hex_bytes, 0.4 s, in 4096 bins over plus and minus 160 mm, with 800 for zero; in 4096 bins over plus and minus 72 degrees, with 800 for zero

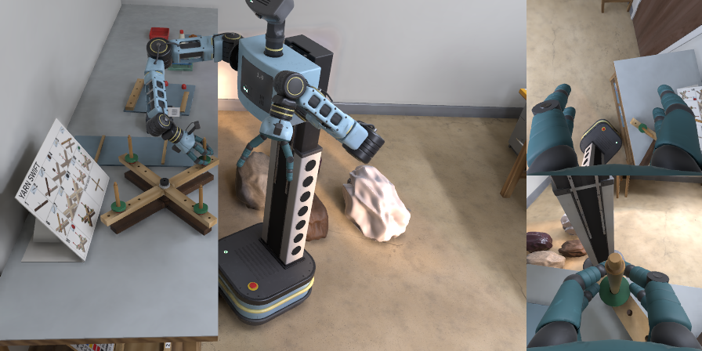R -131 1073 1485, 74 65 17, 22 0 -97, 0, tips 19 -6 130, 19 8 130, -19 30 131, -19 -29 131. L 63 760 1009, -21 88 -43, -98 -16 14, 112, tips 19 66 131, 19 -66 131, -19 -66 131, -19 66 131. Base. Camera 1196, 5 61 79, 100 -7 0

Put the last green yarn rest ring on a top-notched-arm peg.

8008008008008008007AB80069380280096280C800884806800771807800800800800800800000800800800800800800800800800800800800800800800
